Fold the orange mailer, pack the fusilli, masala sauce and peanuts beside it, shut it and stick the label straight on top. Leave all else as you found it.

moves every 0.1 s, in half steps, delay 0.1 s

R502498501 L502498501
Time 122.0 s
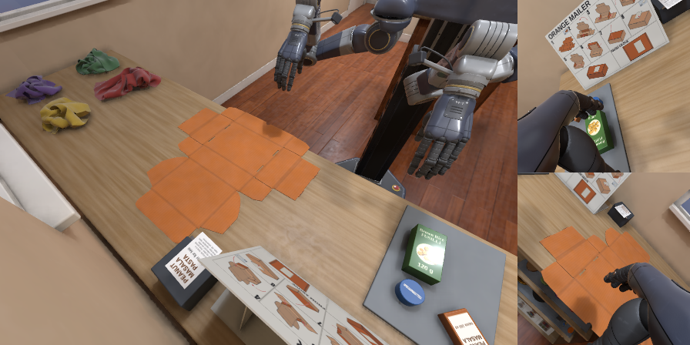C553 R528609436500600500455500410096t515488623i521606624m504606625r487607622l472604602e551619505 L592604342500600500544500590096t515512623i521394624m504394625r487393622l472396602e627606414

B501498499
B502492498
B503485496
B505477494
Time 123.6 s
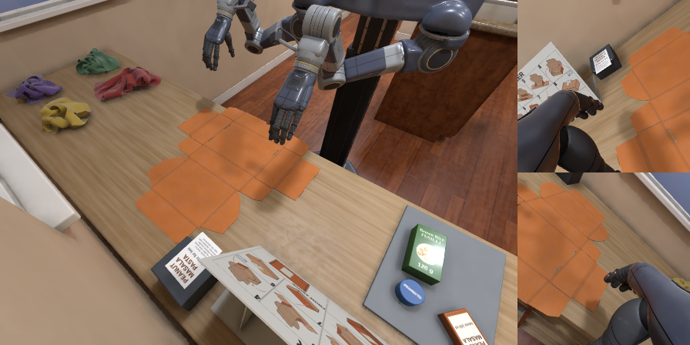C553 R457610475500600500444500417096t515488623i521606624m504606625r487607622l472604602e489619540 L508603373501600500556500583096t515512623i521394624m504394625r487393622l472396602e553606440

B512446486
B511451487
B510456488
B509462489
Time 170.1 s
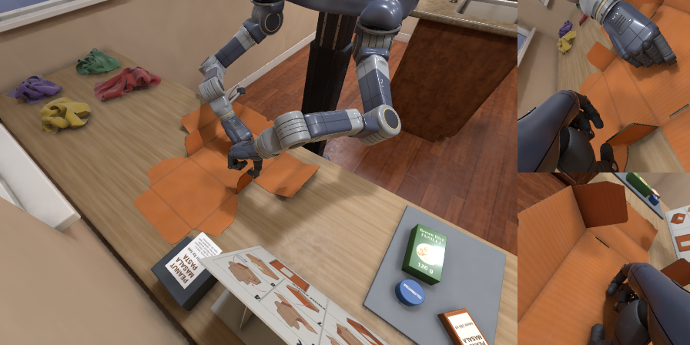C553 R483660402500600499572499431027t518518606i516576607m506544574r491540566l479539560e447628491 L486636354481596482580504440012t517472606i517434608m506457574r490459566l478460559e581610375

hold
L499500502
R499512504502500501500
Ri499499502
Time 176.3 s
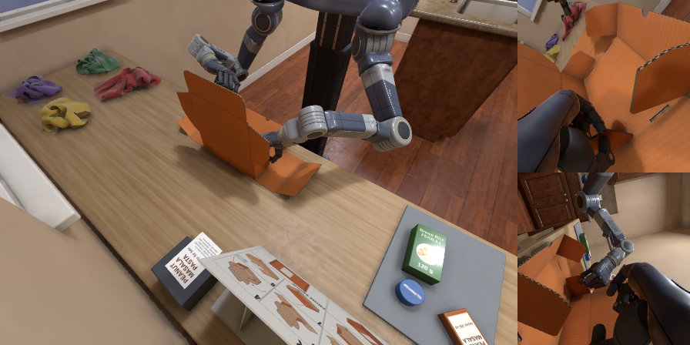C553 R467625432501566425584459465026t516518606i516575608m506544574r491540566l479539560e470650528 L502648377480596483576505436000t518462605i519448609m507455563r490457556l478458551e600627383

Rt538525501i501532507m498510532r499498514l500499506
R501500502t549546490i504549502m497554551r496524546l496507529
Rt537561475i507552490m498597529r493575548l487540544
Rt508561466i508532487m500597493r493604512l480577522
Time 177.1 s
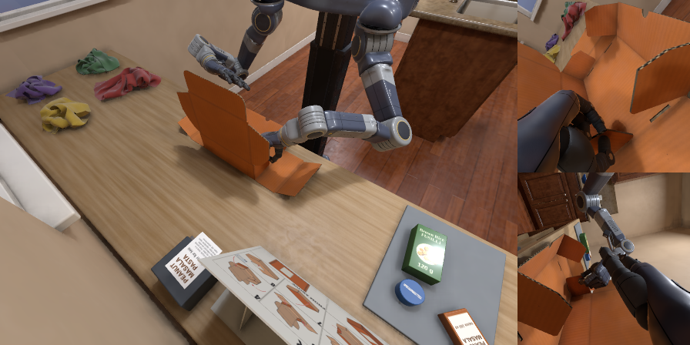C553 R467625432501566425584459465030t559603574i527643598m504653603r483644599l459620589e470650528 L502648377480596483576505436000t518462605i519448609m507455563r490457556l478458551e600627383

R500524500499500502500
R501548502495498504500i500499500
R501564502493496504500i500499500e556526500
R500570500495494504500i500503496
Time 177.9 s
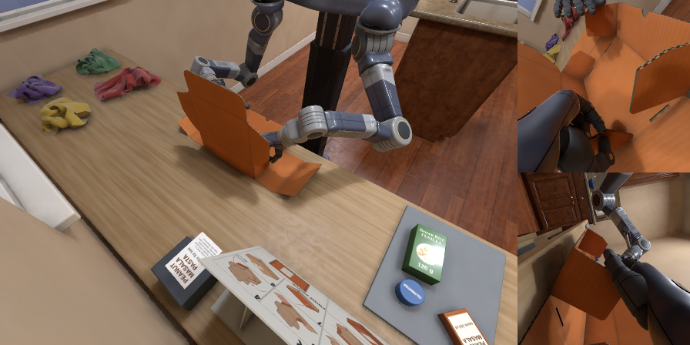C553 R465644429505567426585458468028t555604574i526641601m504654602r483645598l460623585e479654526 L502648377480596483576505436000t518462605i519448609m507455563r490457556l478458551e600627383

R487512485529500479500t503499500
R487514485527500477500i500499500
R487516485527502477500i500503496
R490518486529502479500t502499501e454474487
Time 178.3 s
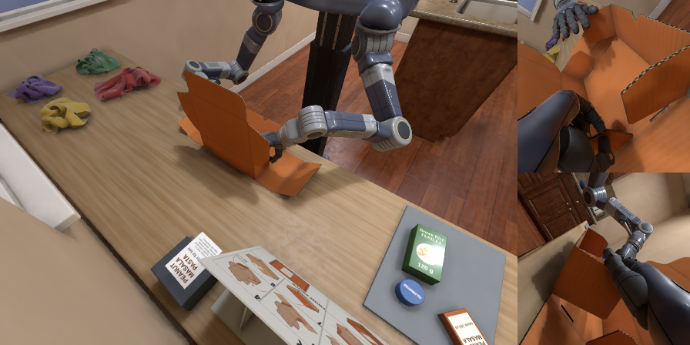C553 R462648426518579441577452458028t557604574i526639603m504654602r483645598l460623585e467649524 L502648377480596483576505436000t518462605i519448609m507455563r490457556l478458551e600627383

R490520486529500479500t502499501e455474484
R490520488527500477500t500500501e464476479
R493522490527500477500t498500501i500499500
R493524492529500479500t497501501i500503496
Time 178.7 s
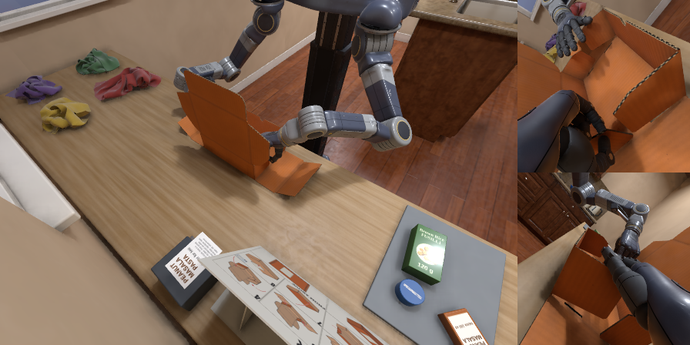C553 R461652424532586459569449448028t558603574i526640601m504654602r483645598l460623585e459644520 L502648377480596483576505436000t518462605i519448609m507455563r490457556l478458551e600627383

R493524492529500479500t497500501
R496524493525502480500
R499520496515502487500t498500502
R501516502t498500502
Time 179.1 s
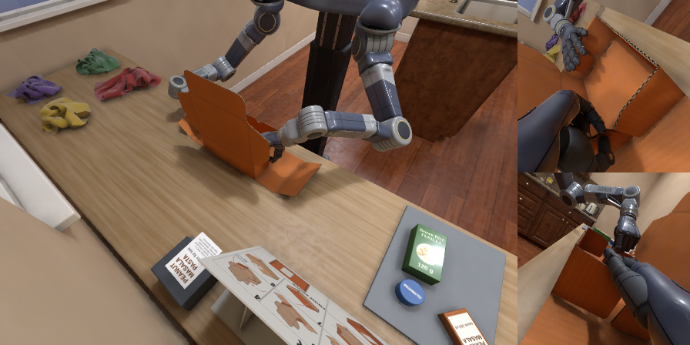C553 R460656423544586474561450439028t554604574i526641600m504654602r483645598l460623585e455641515 L502648377480596483576505436000t518462605i519448609m507455563r490457556l478458551e600627383

R501514502i500499500
R502514501t501499501i501503496
R502514501
hold
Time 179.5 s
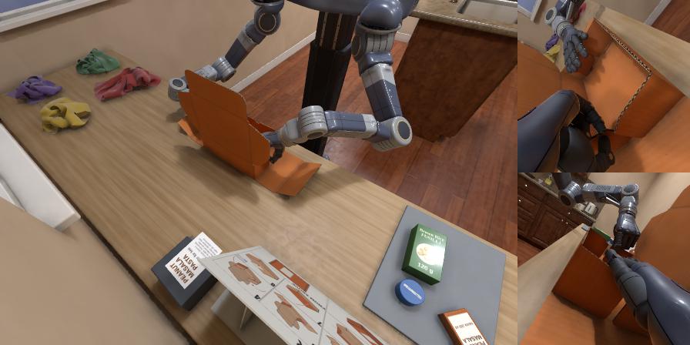C553 R460657423544586474561450439027t552605574i526640601m504654602r483645598l461624584e455641515 L502648377480596483576505436000t518462605i519448609m507455563r490457556l478458551e600627383

Rt504498502l499499501
Rt505497502i500499500
Ri500503497l499498501 Lt502483489i503516488
Rl499498502 L500502500t501494497i501506497
Lt500501500i500499500
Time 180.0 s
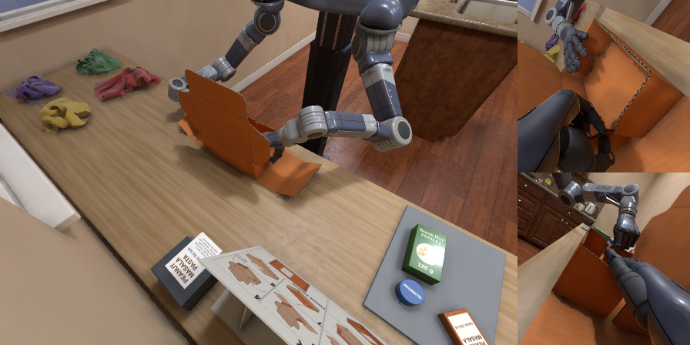C553 R460657423544586474561450439027t554605574i526639602m504654602r483645598l460623584e455641515 L502648377480596483576505436000t518462605i519448609m507455563r490457556l478458551e600627383

Rt504497502i500500499 L500500500t500502500i500498500
Rt504497502i500500499 Lt500504500i500496500
Rt505497502i500500499 L500498500t500505500i499496500
Ri500503496 L501492502t499510502i498488500m500501505r500500503l500502504
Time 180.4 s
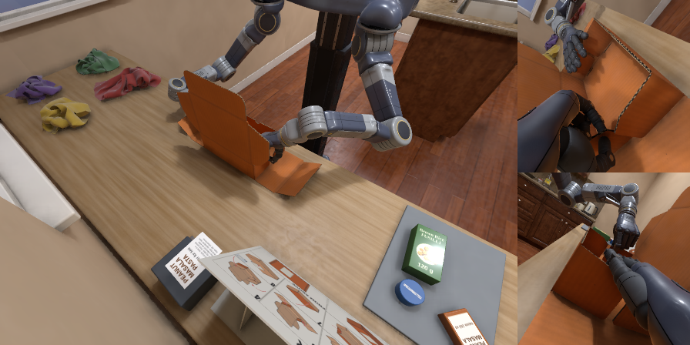C553 R460657423544586474561450439027t554605574i526640601m504654602r483645598l460623585e455641515 L502648377480596483576504436000t518465605i519445609m507455563r490457556l478458551e600627383

Rt505497502 L501466502t499506501i498490499m500500506r500501504l500501503
L504440499502498501500i499493499m499500507r500502507l501502506
Rt504497502 L525436486509494503500m499500506r500501504l501500503e513476488
Rt504497502l500499502 L546446471517488509500m500501505r500499503l500500503e534490500
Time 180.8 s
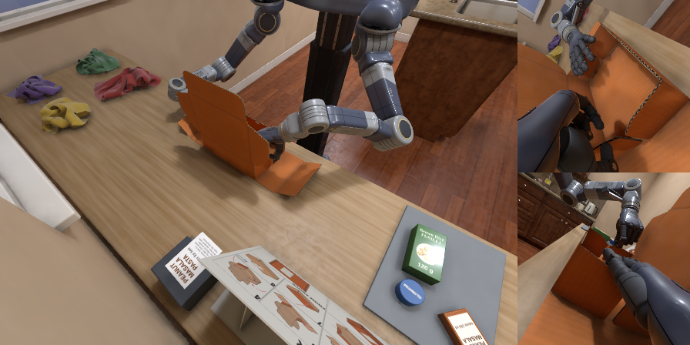C553 R459657423544586474561450439028t556604574i526640601m504654602r483645598l460623585e455641515 L503639376479597484577506437011t517472606i517435608m506456570r490459562l478460556e600622381

L560464463522482512500r500500502l500500502e545510516
L563482460527482513500r500500502e543522525
Rt503498501l500496504 L565492459527482513500e540526528
Rl500496504 L563492460527482513500r500501501l501500501e538524528
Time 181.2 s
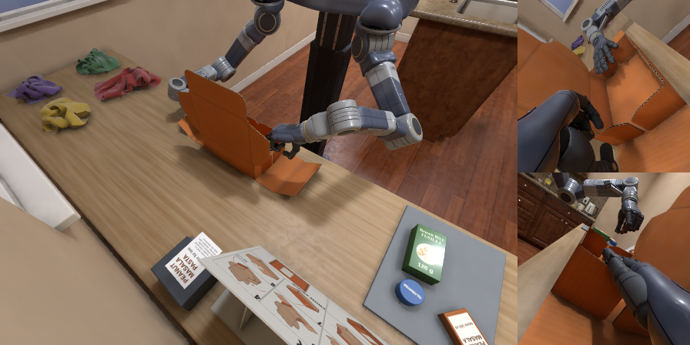C553 R460657423544586473561450439029t557603575i526640601m504654602r483645598l460623585e455641515 L516633368472596498583524450011t517472606i517434608m507457574r490459564l478460558e610626386

L563492460526480511500r500501501
Rt503498502l499500500 L560498463524482511500
Rl499501499 L544524474517488507500r500500501l500501501
Rl499501498 L523544487509494503500
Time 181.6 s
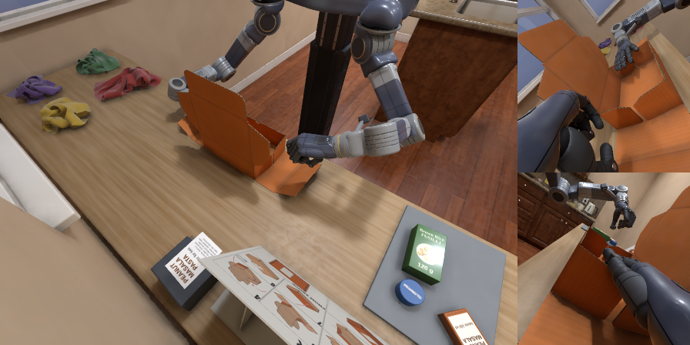C553 R460657423544586474561450439028t556604574i526640601m504654602r483645598l460621587e455641515 L529632360462592512586539467011t517472606i517434608m507457574r490460565l479460559e616632392

Rt503498502 L508536498
Rt503498502l499500499
Rl500499501
Rt504497502l500499501
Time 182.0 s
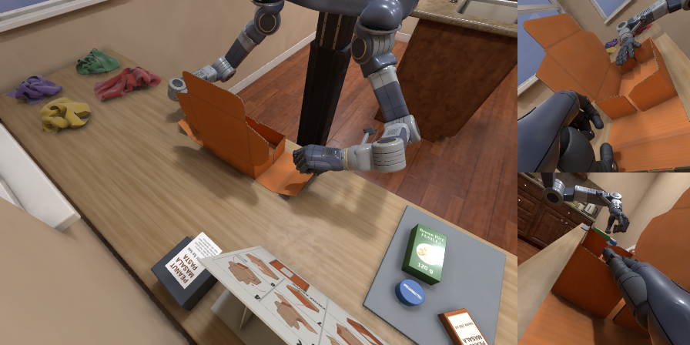C553 R460657423544586474561450438028t556604574i526640601m504654602r483645598l460623584e455641515 L531638359462591514586541470011t517472606i517434608m507457574r490460566l479461560e616634394

Rt503497502 L500498500
hold
Rl500500501 Lt500500502i500499502m500500501
Rt502498502 Lt501506509i499491511m499501510r500501505l500500501
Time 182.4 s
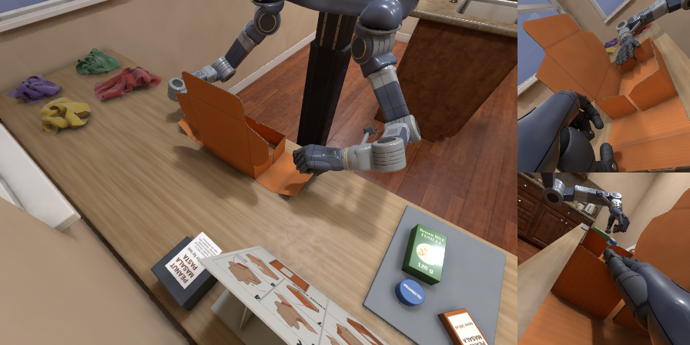C553 R460657423545586474561450438028t554604574i526641601m504654602r483645598l460623585e455641515 L531638359462591514586541469011t517472606i517434608m507457574r490460566l479461560e616634394

Rt503498502 Lt502520517i500476517m498488533r499499525l501503512
Rt504498502 Lt501531516i502468513m498458547r497473550l499490537
Rt503498502 Lt498531508i504474505m498444539r498439548l495458546
Rt504498501 Lt497522500i504487500m500455517r499440528l492435528
